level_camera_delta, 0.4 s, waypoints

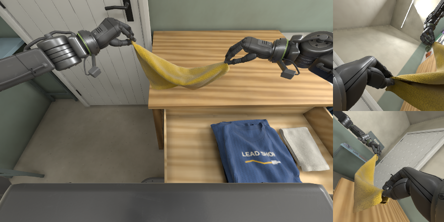R 217 284 389, -54 80 27, -71 -60 36, 0, tips 12 32 105, 19 44 106, 3 43 107, -11 38 102, -23 40 92. L -114 230 424, 53 60 60, -56 78 -28, 0, tips 12 -33 105, 17 -43 106, 4 -41 106, -11 -38 102, -23 -40 92. Base. Head 0 57. Camera 636, 0 84 54, 100 0 0

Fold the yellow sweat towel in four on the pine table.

R504512452503502505500t502516494i498492497m501494496r500500500l500500500 L477539431488512495500t501485495i500510496m500504498r500500500l500499500
